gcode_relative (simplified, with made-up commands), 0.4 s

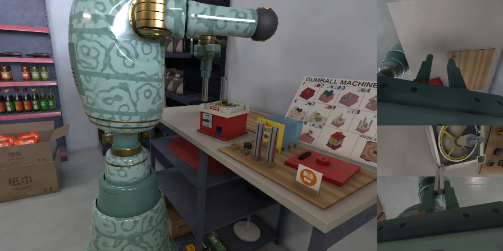R 339 -62 1082, 0 0 -100, 26 -97 0, 17. L 508 339 1186, 0 0 -100, 95 -30 0, 30. Base. Camera -174 -877 1143, 45 84 -29, 88 -47 3

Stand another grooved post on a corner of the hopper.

T1 G91 G1 X0.0 Y-0.5 Z-2.4 A0.0 B0.0 C0.0 S0.3
